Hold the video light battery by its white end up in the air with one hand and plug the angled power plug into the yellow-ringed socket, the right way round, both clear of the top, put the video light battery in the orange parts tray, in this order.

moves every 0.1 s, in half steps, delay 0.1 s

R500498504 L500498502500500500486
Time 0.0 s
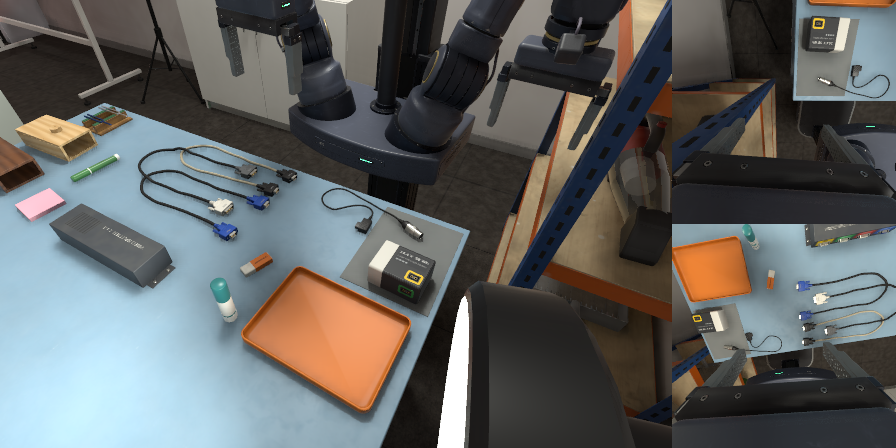C544 R473562394500600500417500556110e466506472 L577575376500600500417500556110e594502451

L494502502500504498500
L484508497500512498500
L468520492500526494500
L451530487502538492500
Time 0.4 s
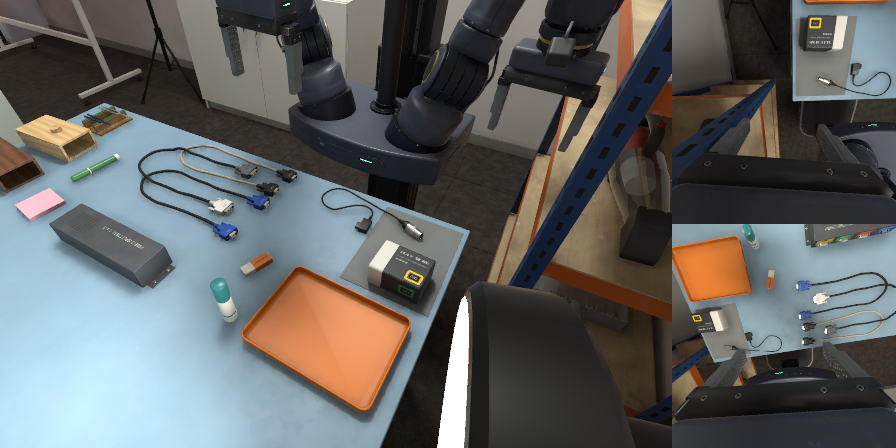C544 R473562394500600500417500556110e466506472 L574577375502600500423501564096e593502448

R500500502 L439538483503548490500
L433542480503554488500
L433542480501554488500
L431542480501554488500
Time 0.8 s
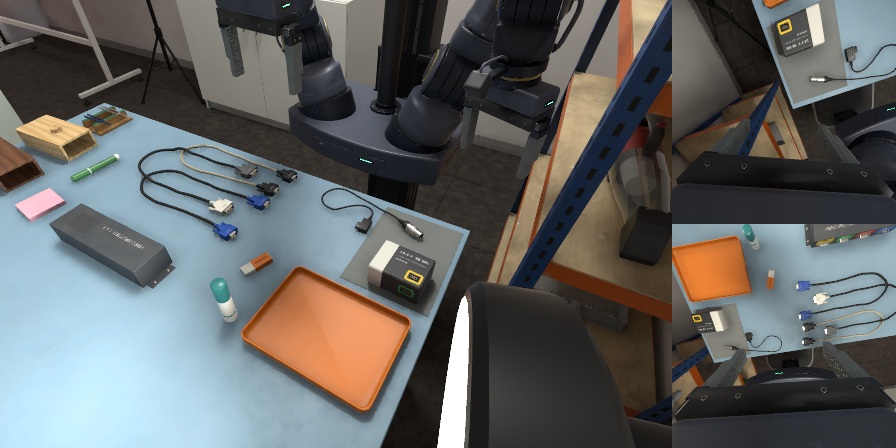C544 R473562394500600500417500556110e466506472 L560586370511599500452505588096e591502435

L429542478503556488500
L429544476503556488500
L429544476503554488500
L431542478501554488500
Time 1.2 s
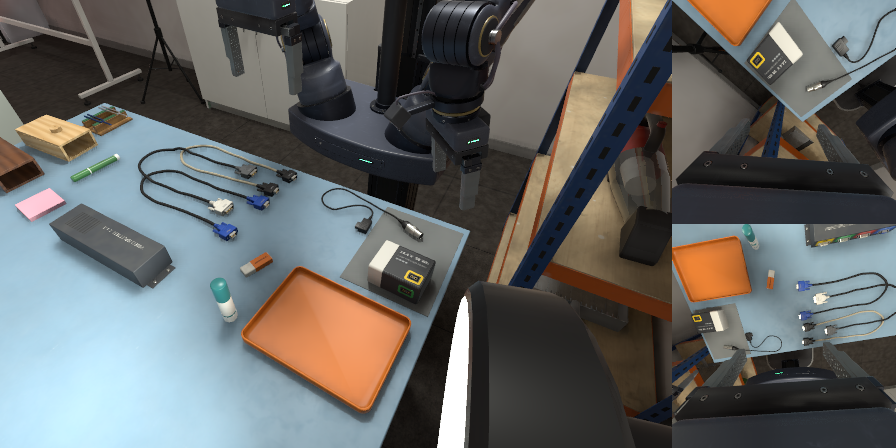C544 R473562394500600500417500556110e466506472 L545596365519598496491506599096e584505418

L431544478501556488500
L431546478503554490500
L437552479503552490500
L443562481501550490500
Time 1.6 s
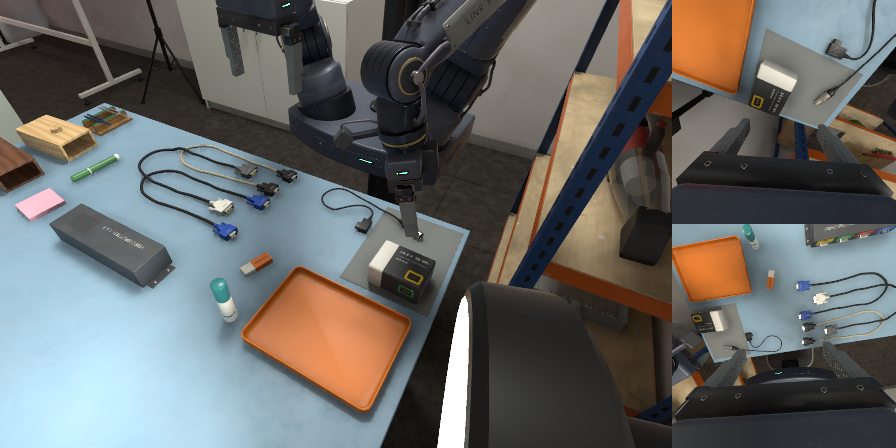C544 R473562394500600500417500556110e466506472 L530606360525596489532503595096e573510404

L459564486500540492500
L474554493500528494500
L488534497500516496500
hold
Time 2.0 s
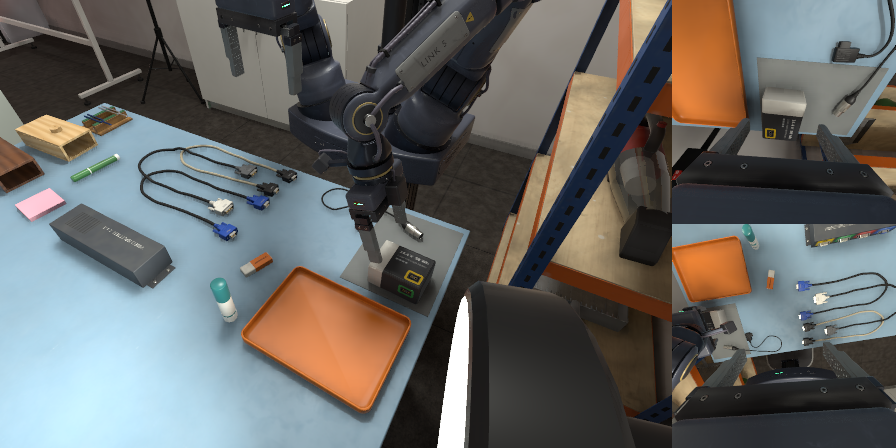C544 R473562394500600500417500556110e466506472 L524618358527595484553500585096e565515395

L500500502
hold
hold
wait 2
R500498504
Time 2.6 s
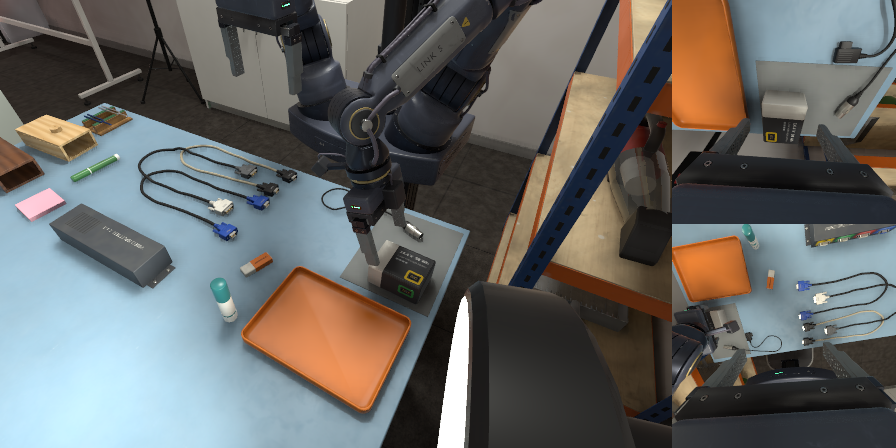C544 R473562394500600500417500556110e466506472 L524618358527595484553500585096e565515395

L502496502
hold
hold
L500502502
L500524502
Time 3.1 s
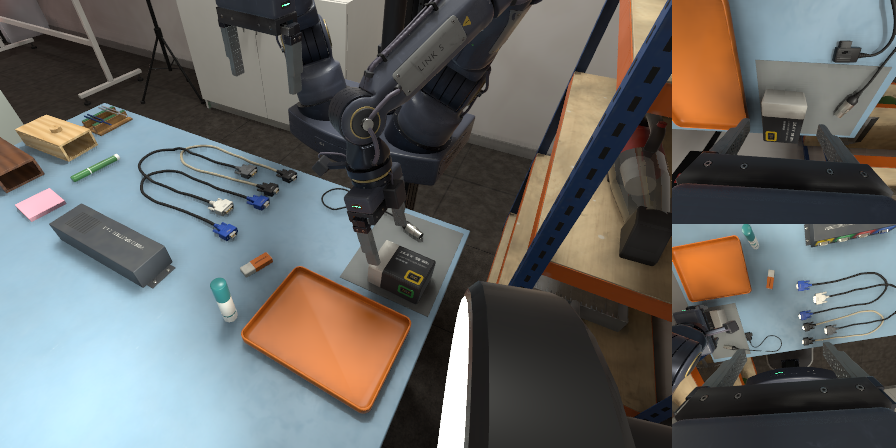C544 R473562394500600500417500556110e466506472 L524618358527595484553500585096e565515395

L500548502
R500498502 L500566502500502502500
L502572500
L502558500
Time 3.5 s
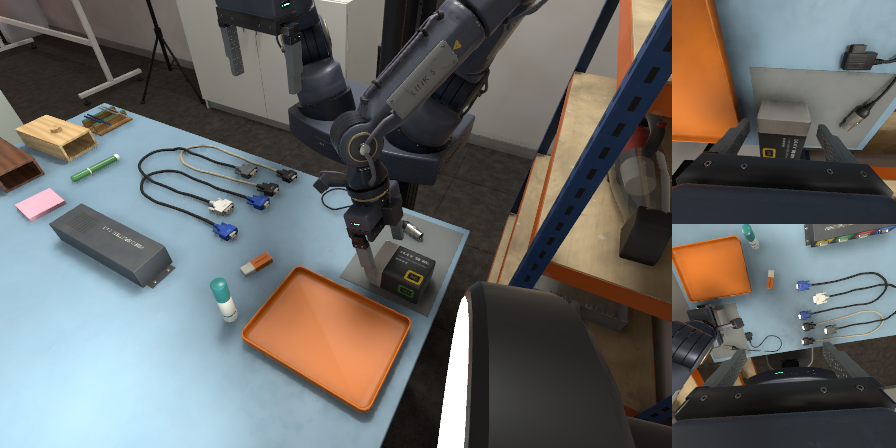C544 R473562394500600500417500556110e466506472 L524631358526595483553500585096e561520390

L500542502
L500520502
hold
hold
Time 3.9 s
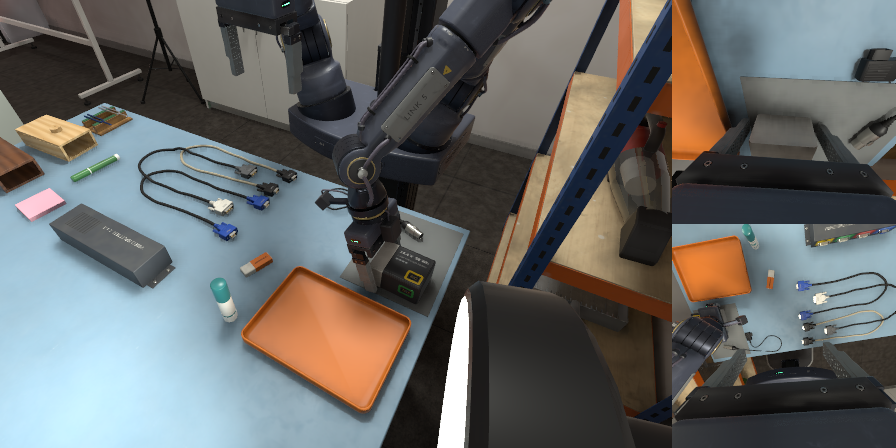C544 R473562394500600500417500556110e466506472 L524637358526595483554500584096e558523387

hold
R500500502500500500460 L500498502500500500460
R500500502500500500460 L500498502500500500460
R500498504500500500460 L500498502500500500460
L500498502500500500460
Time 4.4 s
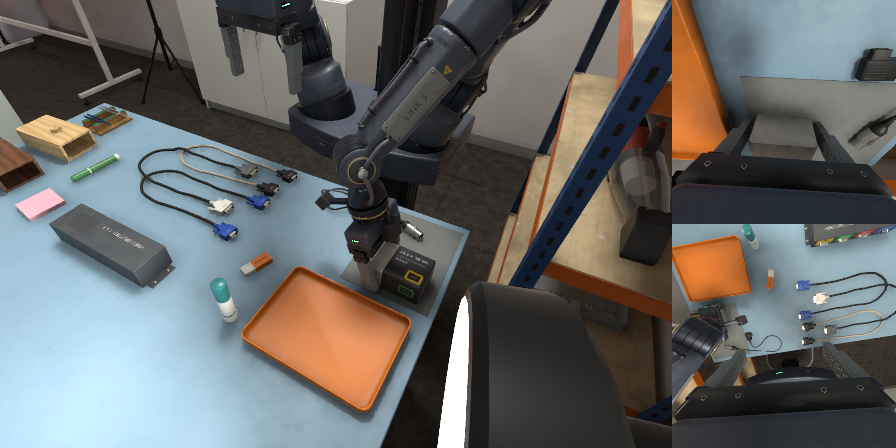C544 R473562394500600501417500556097e466506472 L524637358526595483554500584075e558523387

R500498504500500500460 L500498502500500500460
R500500502500500500462 L500498502500500500490
L500498502500500500490
L500498502500500500490
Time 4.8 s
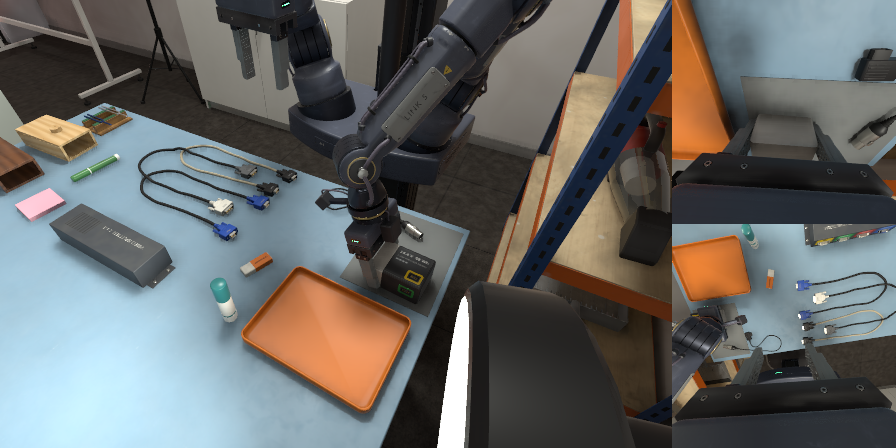C544 R473562394500600501417500556046e466506472 L524637358526595483554500584075e558523387

hold
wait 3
R506504502498504500500 L498484502500496502500
R514516501498512502500 L496462502502490506500
R528532500500524502500 L484440493503480512500
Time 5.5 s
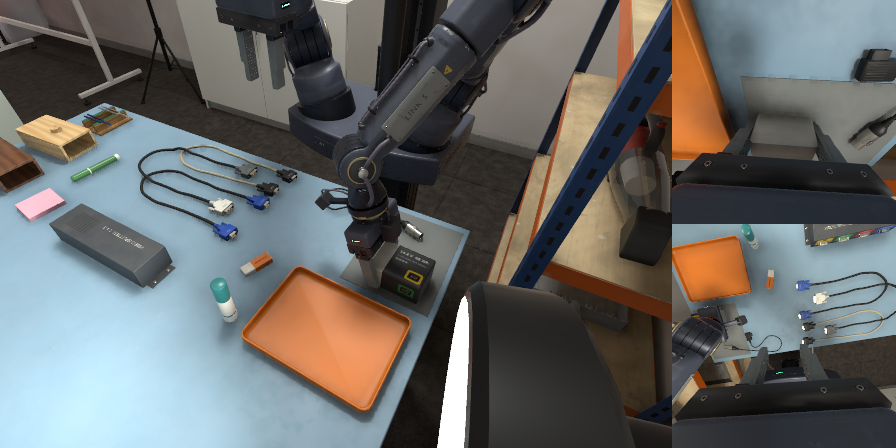C544 R474563394500600500418500558045e467505472 L524635358525596485552500586075e560522389

R544550496500536504500 L465430480505468518500
R554566493498544506500 L448434467507460524500
R558574493498550506500 L440444461509456527500e511512487
R562576493498554504500 L436450458508454528500
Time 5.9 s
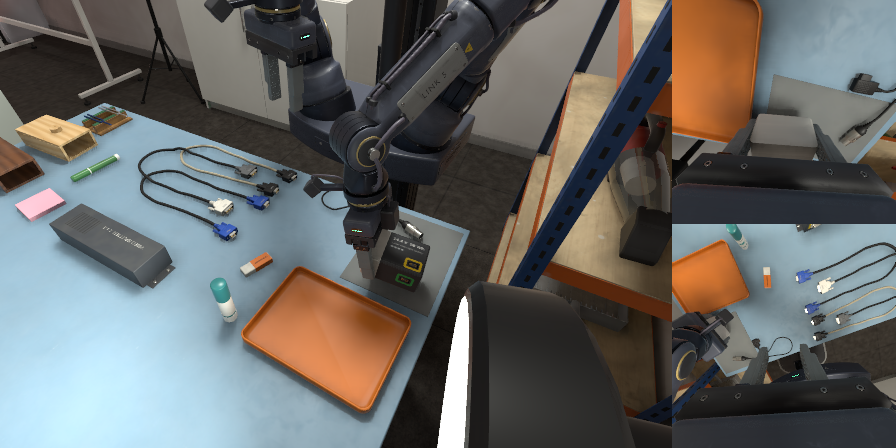C544 R483574392496600500437498578045e473506468 L516622353512599494529502596075e565521389

R564578493498554504500 L434452458508454530500
R562578493498554506500 L434450458508454530500
R562576493498554506500 L436450458508454528500
R564576493498554506500 L434450456508454528500
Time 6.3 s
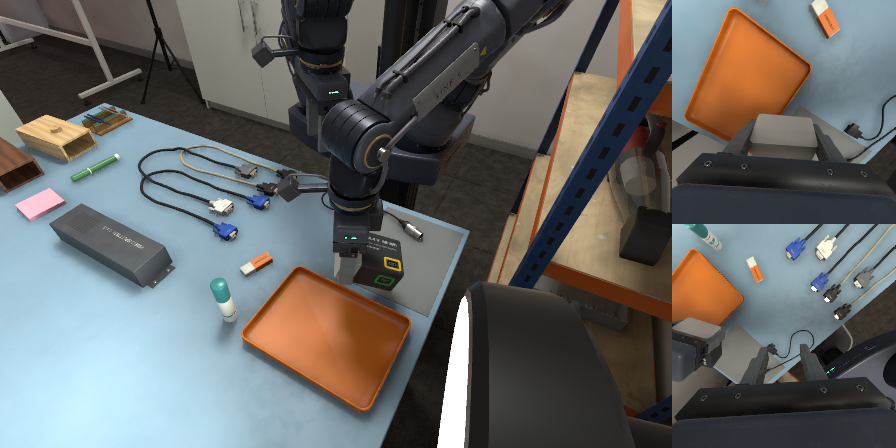C544 R497591390492600501473497596045e484509461 L502613344490599503495497600075e564524386

R562576493498552506500 L434450456508454528500
R562578493498552506500 L434448456508454528500
R560578493496552504500 L436448456508454528500
R554576497496548504500 L448456463507462522500
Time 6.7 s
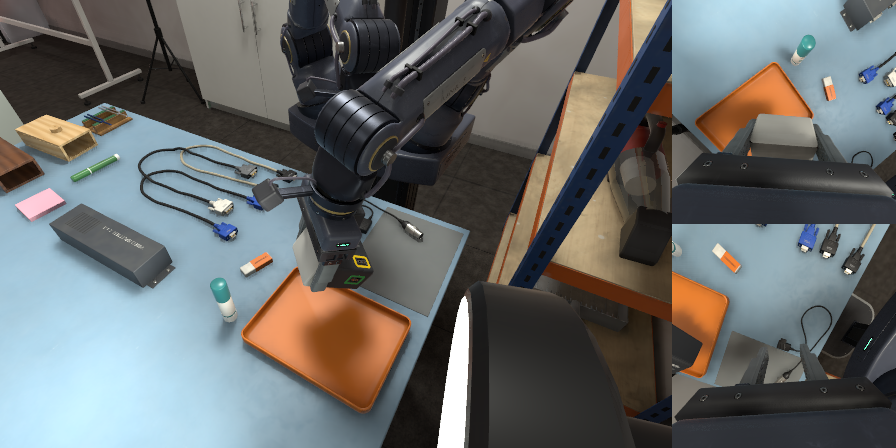C544 R510608388489599504511497599045e498517453 L488603334468595503464485592075e562527383

R546580498498546504500 L459466472505472518500
R534572498498536504500 L475476483503482512500
R522558499498526502500 L484484491502488508500
R510536501498516502500 L490486495500492504500
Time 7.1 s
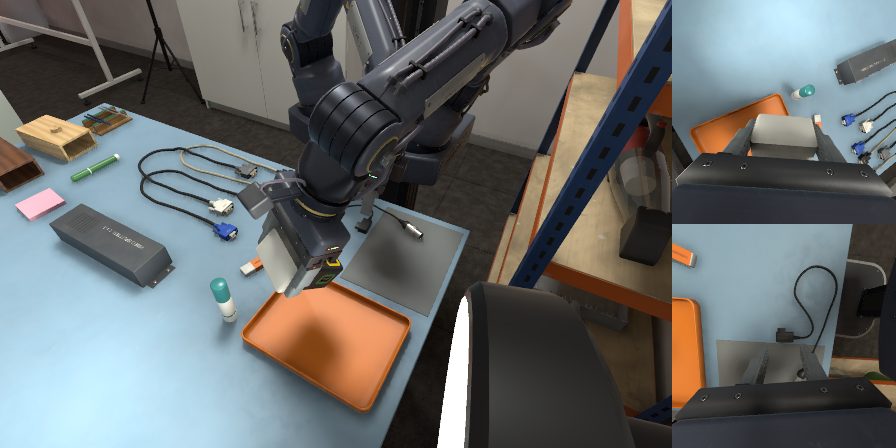C544 R519624387487599506540500592045e508525447 L480598328457590499449476583075e561528383

R504516502
hold
hold
hold
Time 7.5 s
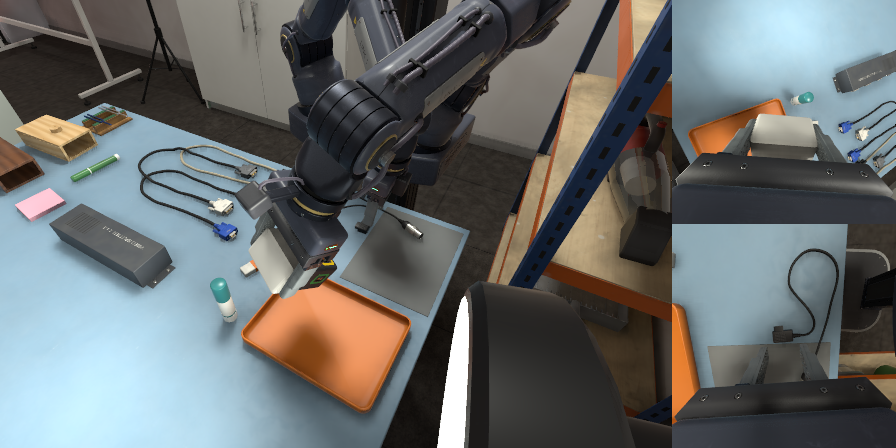C544 R520628386487599506545500589045e509527446 L479597328455589498447476581075e560528383

L500496504502500498500
R500500502
R500512502500500498500
R500528502
R500538502
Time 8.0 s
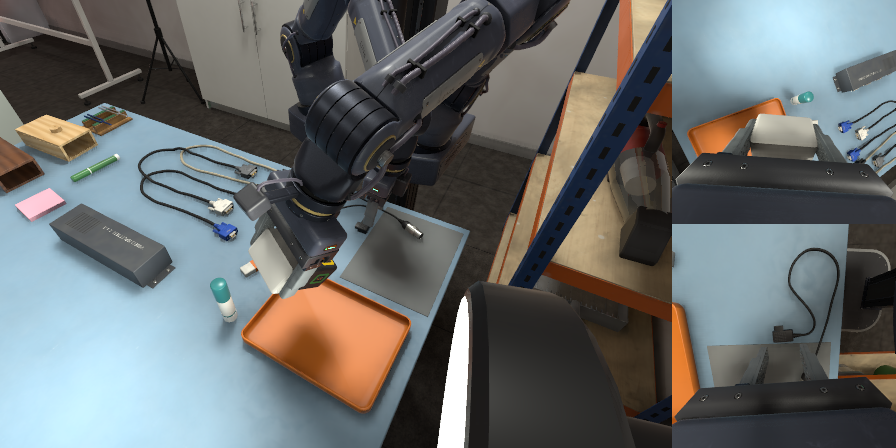C544 R520630386488599506545500589045e509528445 L479597328456590499447475581075e560528382

R500538502
R500532500
R498524502
hold
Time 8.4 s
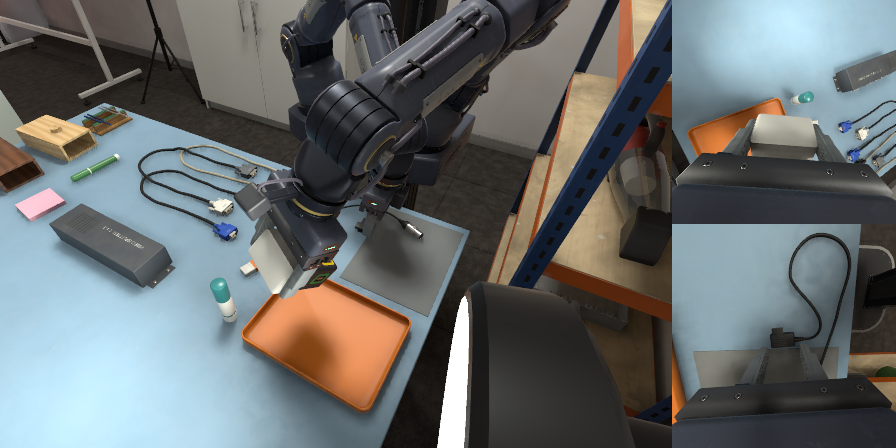C544 R520637386488599507545500590045e510531442 L479597328456590499447475581075e560528382

R500502502
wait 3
R500500502500500500460
R500500502500500500460
R500500504500500498460
hold
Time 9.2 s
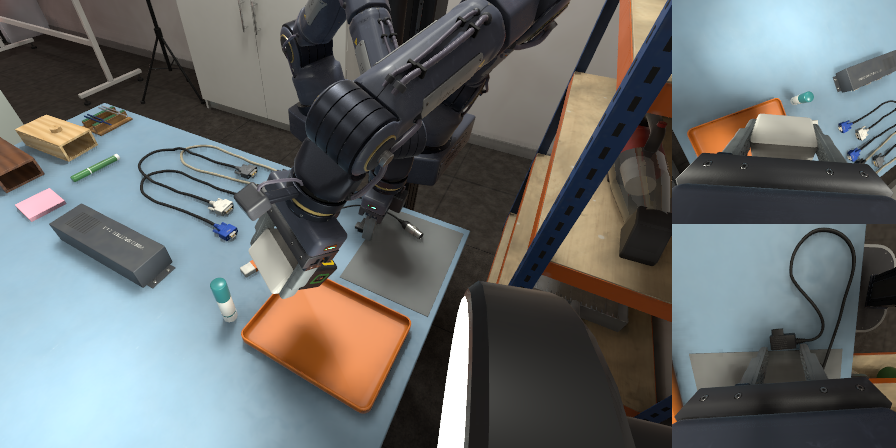C544 R520638386488599506545500589042e510531442 L479597328456590499447475581075e560528382

R500500504502500500465
hold
hold
hold
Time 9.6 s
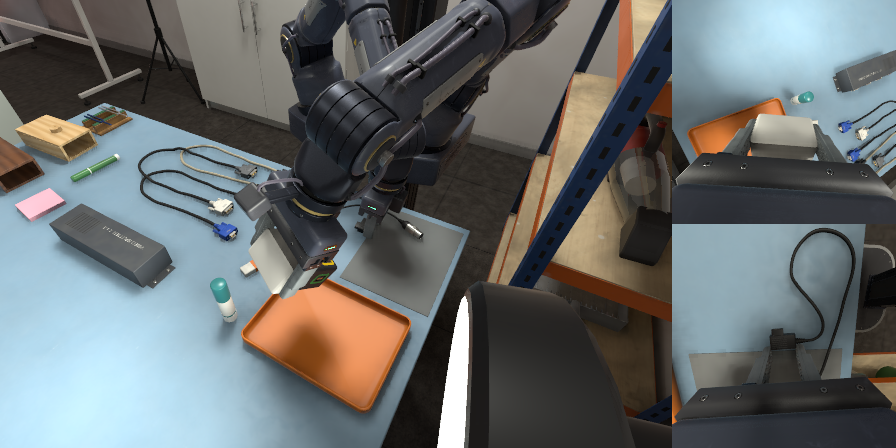C544 R520638386488599507545499589034e510532442 L479597328456590499447475581075e560528382

R500496502498500500500
R500476500494498498500
R498452492488498493500
R494434472477498487500
R489428449465496480500 L502496504
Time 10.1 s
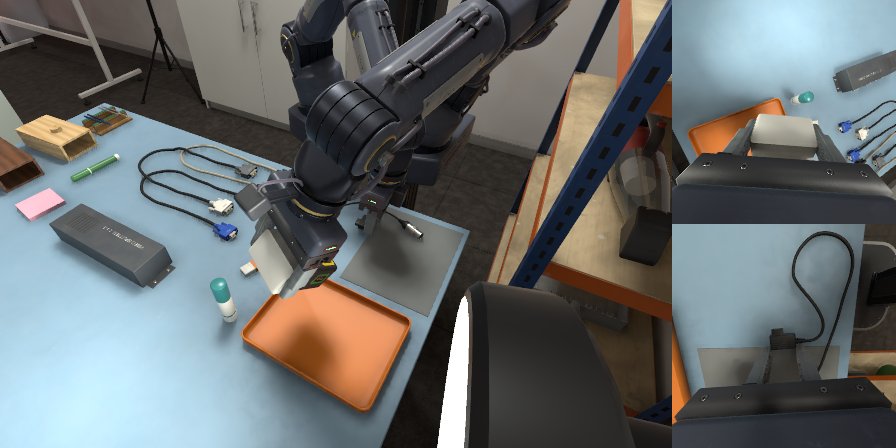C544 R520632384491600500544503590034e507525446 L479597328456590499447475581075e560528382

R486430433457494476500 L502496504500500500500
R484434425453494475500
R482436423451494473500
R482432421451494473500
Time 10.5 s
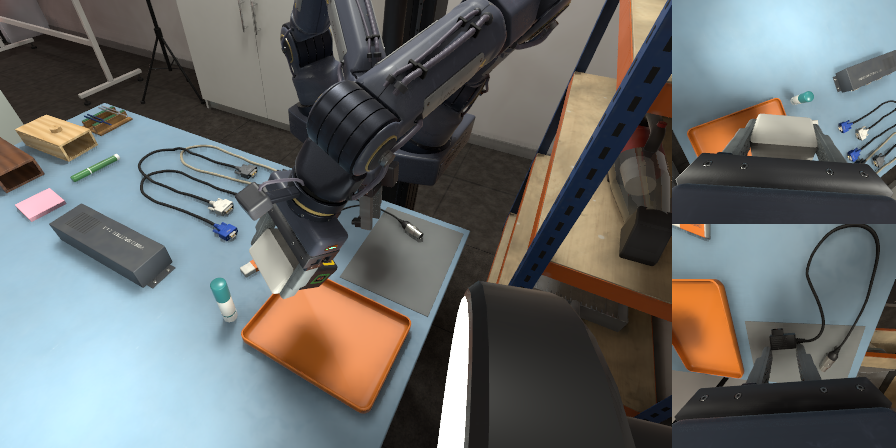C544 R517617369508595469542525587034e494517451 L479597328456590498447475581075e560528383

R482432423453494473500 L500496502
R482430421451494473500
R482428421449494471500
R482430423449494471500
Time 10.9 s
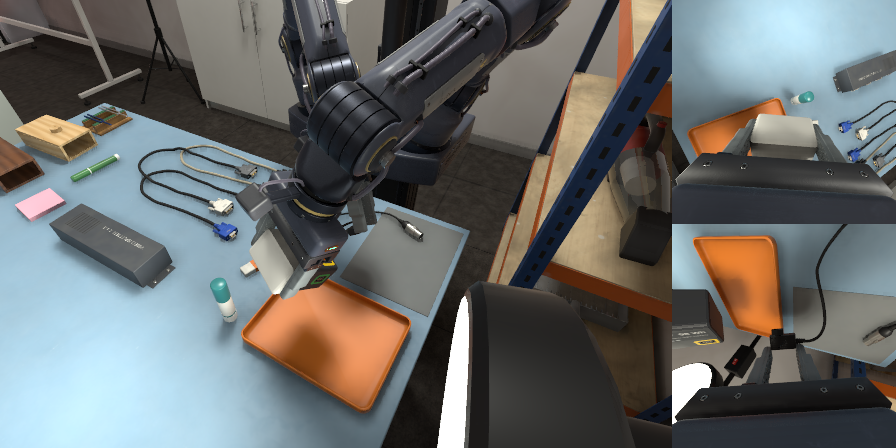C544 R513604352526576440545545577034e476517451 L479597328456590498447475581075e560528382

R478440431451494473500 L500496504
R475456441453494475500 L502496504500500500500
R474478461461496478500 L502496504
R475498479471496482500
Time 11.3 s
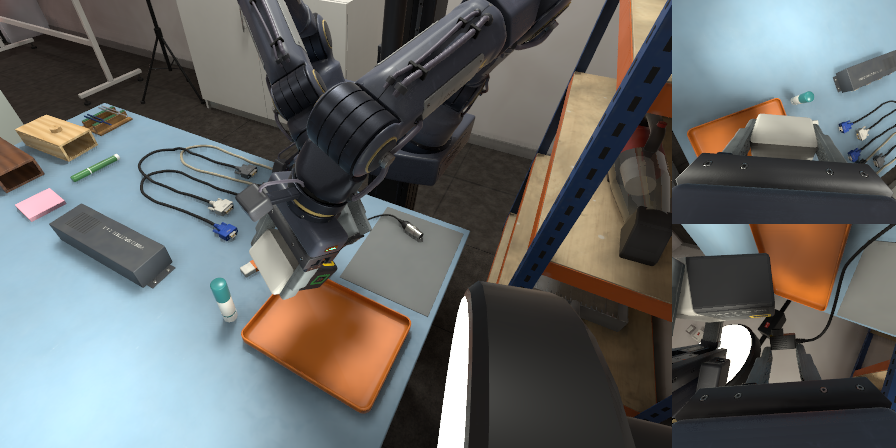C544 R508593338540546420552560561034e449531446 L479597328455589498447475581075e561528383

R486502493
R496500502494498496500
hold
hold
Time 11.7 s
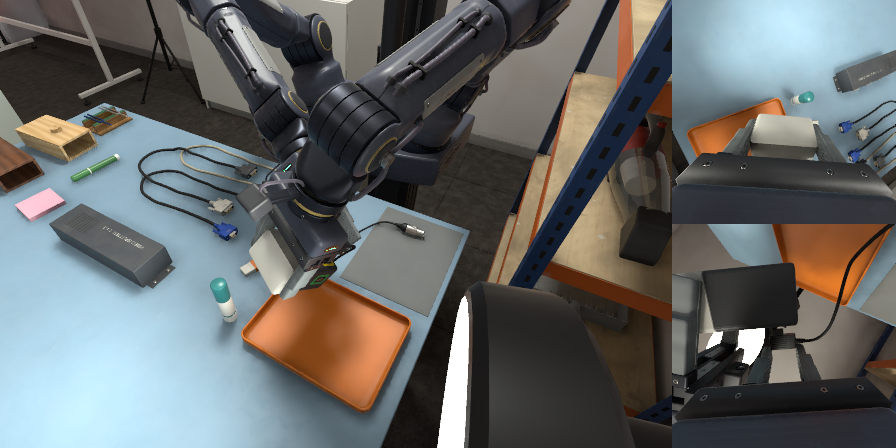C544 R505593337544535417555563555034e441539445 L479597328455589498447475581075e561528383

R502500502
hold
R500502502
R500504502498502500500
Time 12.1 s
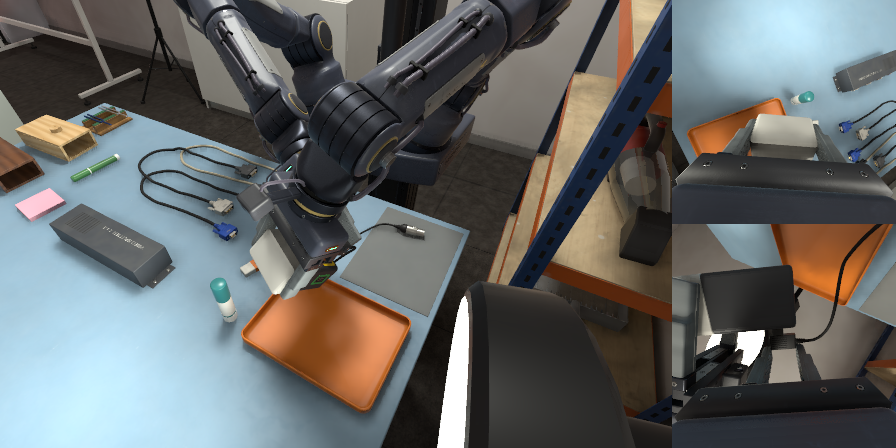C544 R505594336544535417555563555034e441539445 L479597328455589498447475581075e561528383

R498506500
R498504500
R496502502
R496502502
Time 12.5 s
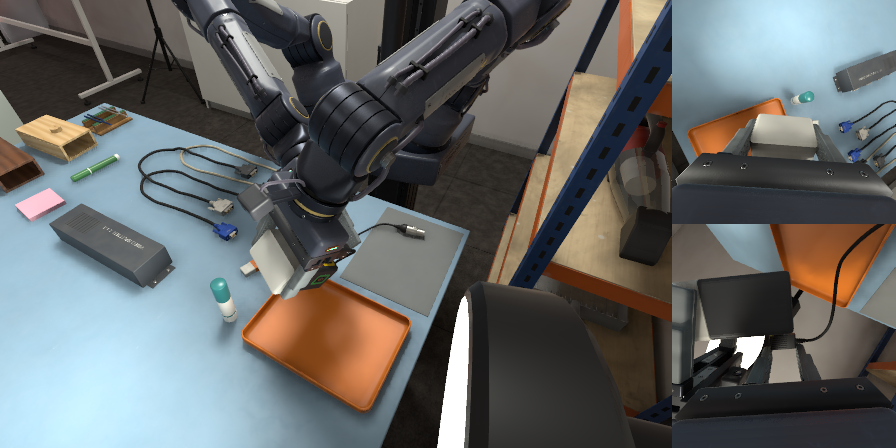C544 R505595336543534417555563554034e440540444 L479597328455589498447475581075e561528383

R496504502
R494506502500500502500
R494506502
R494506502500500502500
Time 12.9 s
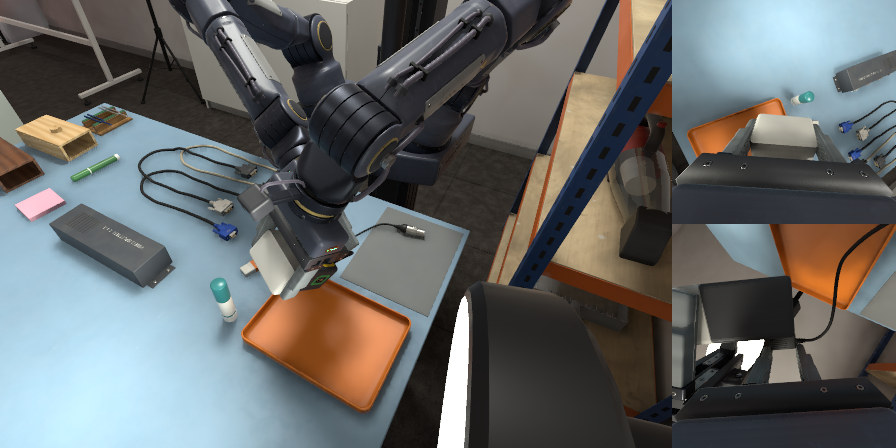C544 R504596336543534416555564554034e440541444 L479598328455589498448475581075e561528382

R492508502
R492510502500502502500
R492510502500502502500
hold
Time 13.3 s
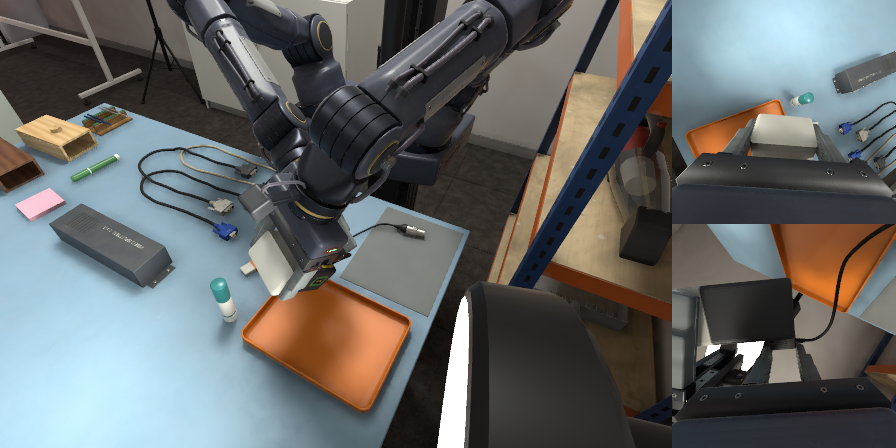C544 R504597336543534416554565554034e439542444 L478598328454589498448475582075e561528382

R496504502
R500500502502500498500
R502496504502500496500
R502496504
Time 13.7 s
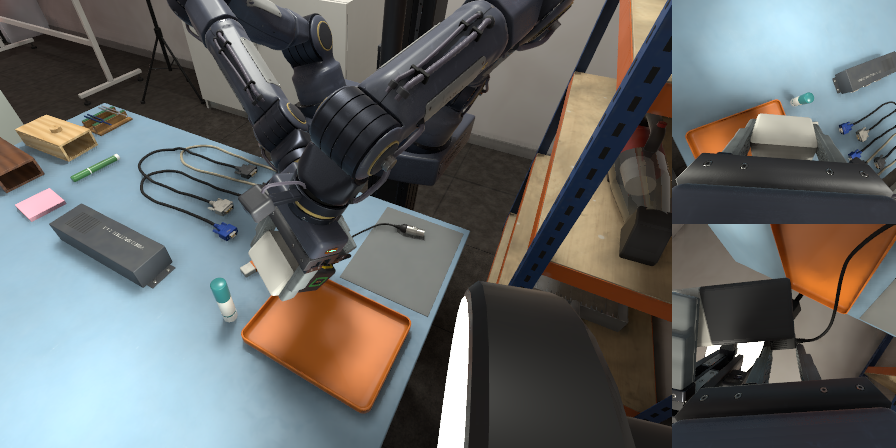C544 R504597336543534416554565554034e439542444 L479598328454589498448475582075e561528382

L502492504
hold
hold
R500500504502500500540
R500500504502500500540
